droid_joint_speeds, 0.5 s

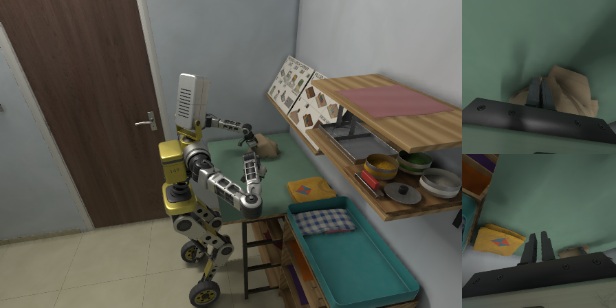R joints 76 66 -72 141 75 -75 31, 356 -159 942, 34 29 -89, -68 73 -3, 10. L joints 67 55 -78 94 69 -70 39, 516 286 812, 26 -4 -96, 2 100 -4, 4. Torso joints 364. Base. Camera -101 -1217 1826, 24 81 -53, 95 -31 -5

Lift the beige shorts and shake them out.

[-0.13, 0.18, -0.03, 0.07, -0.21, 0.39, -0.62, 0.91, 0.23, 0.14, 0.07, 0.25, 0.11, -0.18, 0.03, 1.00, 0.000, 0.000, 0.000, 0.000]
